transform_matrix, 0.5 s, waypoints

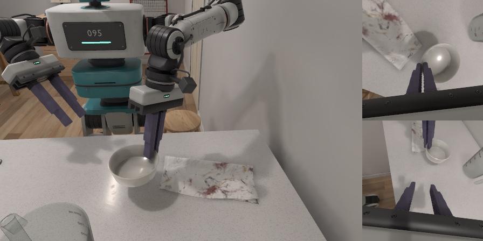R 467 -7 133, 31 56 -77, 92 -39 10, 42. L 561 195 82, 17 -17 -97, 69 -69 25, 6. Camera 986 234 453, -83 7 -55, 8 100 1
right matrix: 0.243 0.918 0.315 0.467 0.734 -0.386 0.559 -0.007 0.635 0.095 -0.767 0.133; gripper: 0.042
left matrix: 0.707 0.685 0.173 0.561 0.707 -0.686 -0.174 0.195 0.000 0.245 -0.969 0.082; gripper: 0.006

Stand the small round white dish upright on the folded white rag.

right matrix: 0.244 0.918 0.313 0.466 0.735 -0.386 0.558 -0.007 0.633 0.094 -0.768 0.133
left matrix: 0.707 0.686 0.173 0.552 0.708 -0.685 -0.172 0.328 0.001 0.244 -0.970 0.073; gripper: 0.000
